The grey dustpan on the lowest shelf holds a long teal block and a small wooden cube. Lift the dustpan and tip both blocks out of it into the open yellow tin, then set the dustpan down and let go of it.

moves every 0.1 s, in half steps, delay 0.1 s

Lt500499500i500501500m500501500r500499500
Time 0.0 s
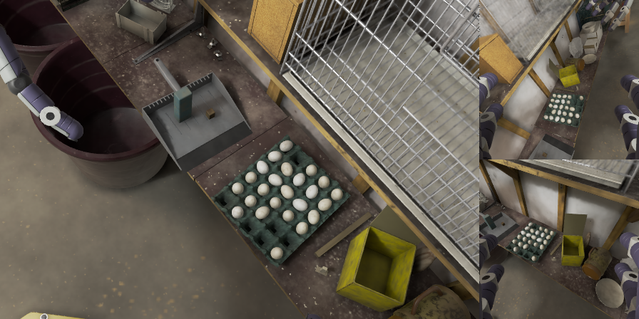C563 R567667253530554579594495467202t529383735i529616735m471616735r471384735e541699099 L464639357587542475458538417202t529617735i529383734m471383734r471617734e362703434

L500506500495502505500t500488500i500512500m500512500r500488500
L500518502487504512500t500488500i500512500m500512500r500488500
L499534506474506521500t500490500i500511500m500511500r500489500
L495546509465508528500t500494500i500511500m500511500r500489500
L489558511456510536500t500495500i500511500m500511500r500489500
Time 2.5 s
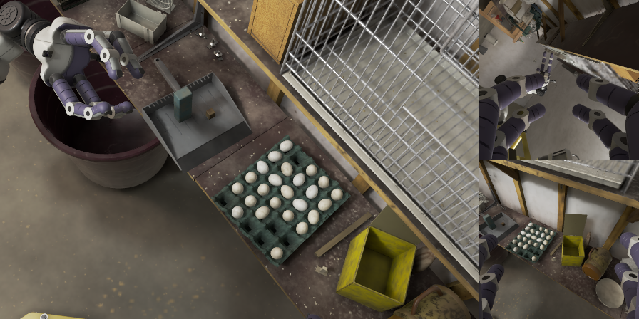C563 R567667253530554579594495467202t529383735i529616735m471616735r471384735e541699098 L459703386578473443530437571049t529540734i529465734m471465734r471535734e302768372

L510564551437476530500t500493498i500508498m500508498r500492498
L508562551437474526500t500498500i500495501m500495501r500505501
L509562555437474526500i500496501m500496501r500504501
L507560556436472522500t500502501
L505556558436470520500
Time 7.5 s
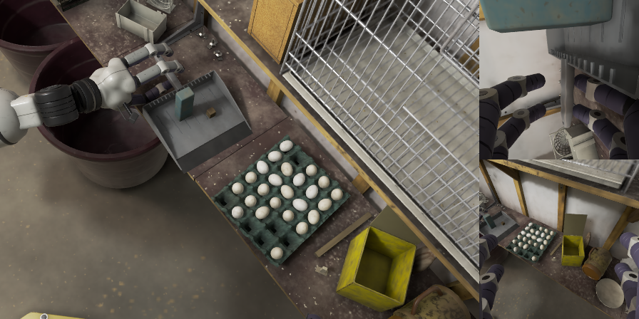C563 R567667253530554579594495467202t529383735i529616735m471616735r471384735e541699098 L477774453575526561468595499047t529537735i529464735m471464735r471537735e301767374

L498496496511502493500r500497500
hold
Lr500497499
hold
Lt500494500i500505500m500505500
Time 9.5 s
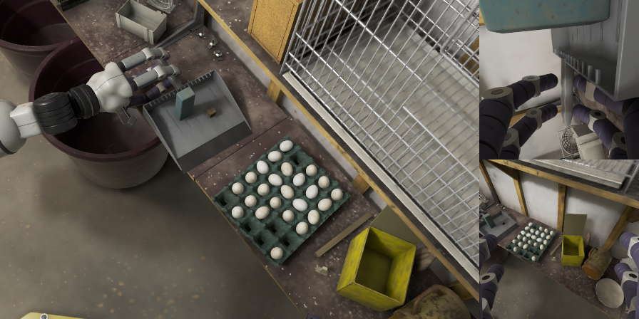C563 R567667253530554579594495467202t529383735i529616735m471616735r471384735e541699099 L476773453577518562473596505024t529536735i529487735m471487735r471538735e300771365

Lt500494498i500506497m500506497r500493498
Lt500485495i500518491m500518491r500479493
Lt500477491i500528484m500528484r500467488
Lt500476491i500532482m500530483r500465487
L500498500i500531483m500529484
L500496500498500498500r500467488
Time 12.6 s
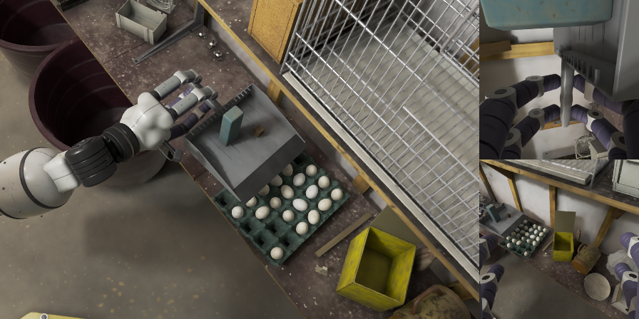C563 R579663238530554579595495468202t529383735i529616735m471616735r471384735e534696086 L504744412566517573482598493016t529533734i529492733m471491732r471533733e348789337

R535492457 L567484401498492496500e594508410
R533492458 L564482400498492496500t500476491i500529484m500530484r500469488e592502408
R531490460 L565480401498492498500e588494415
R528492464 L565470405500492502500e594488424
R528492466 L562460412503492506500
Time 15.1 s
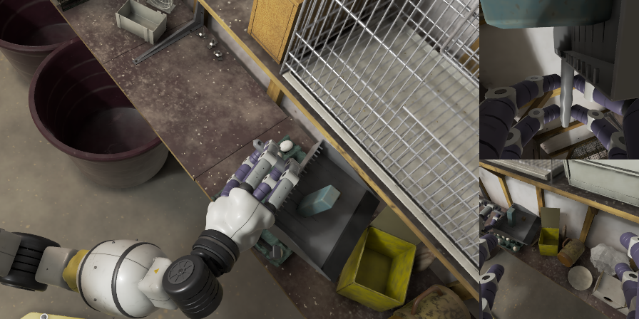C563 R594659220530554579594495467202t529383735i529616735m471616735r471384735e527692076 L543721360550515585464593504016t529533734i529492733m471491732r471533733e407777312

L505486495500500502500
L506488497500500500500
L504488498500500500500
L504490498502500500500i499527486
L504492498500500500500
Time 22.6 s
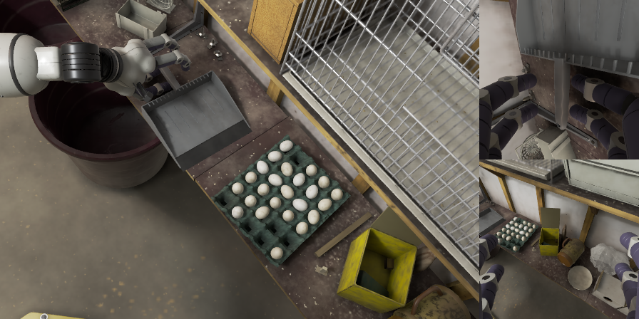C563 R594659220530554579594495467202t529383735i529616735m471616735r471384735e527692076 L474783456554569549440572465057t530533734i529449735m471449735r471532733e312741409

L453460465500500500500
L451440464
L454428467e460448521
L458420471
L463420474
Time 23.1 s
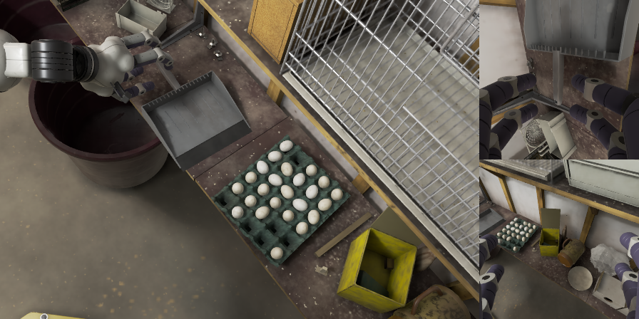C563 R594659220530554579594495467202t529383735i529616735m471616735r471384735e527692076 L462768448554568549441573465058t530532734i529449735m471449735r471532733e301731412

L467424474
L469430478
L476446483
L483460490
L493480495
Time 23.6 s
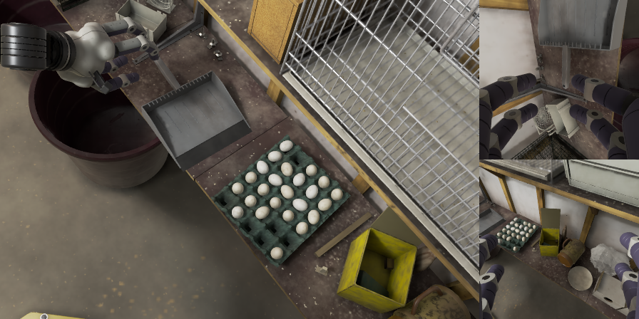C563 R594659220530554579594495467202t529383735i529616735m471616735r471384735e527692076 L455752442554569549440572465058t530533734i529449735m471449735r471532733e296721415

L498492500
hold
hold
hold
hold
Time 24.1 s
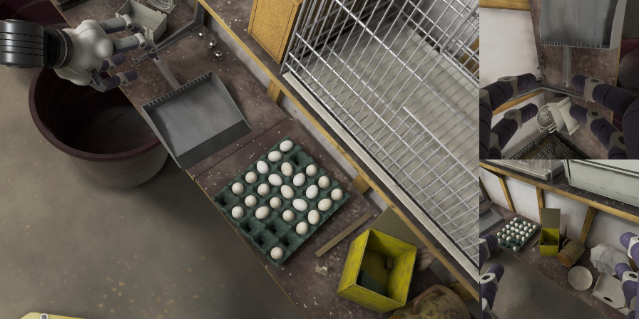C563 R594659220530554579594495467202t529383735i529616735m471616735r471384735e527692076 L455751442554569549440572465058t530533734i529449735m471449735r471532733e296721416

hold
hold
hold
hold
hold
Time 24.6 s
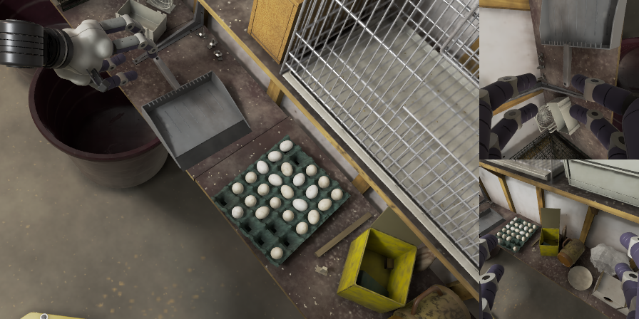C563 R594659220530554579594495467202t529383735i529616735m471616735r471384735e527692076 L455751442554569549440572465058t530533734i529449735m471449735r471532733e296721416

done
